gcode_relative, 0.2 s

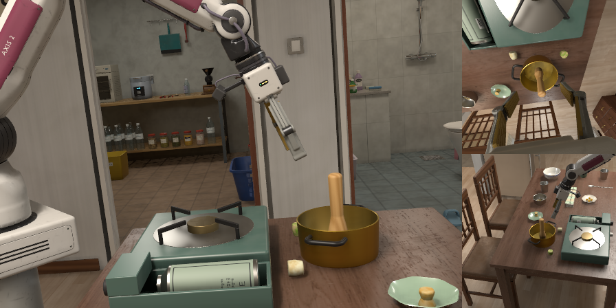R 503 -396 979, 29 -23 -93, 64 77 0, 100. Camera -267 -1087 1174, 64 74 -19, 74 -67 -9

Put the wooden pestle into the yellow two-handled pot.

M2
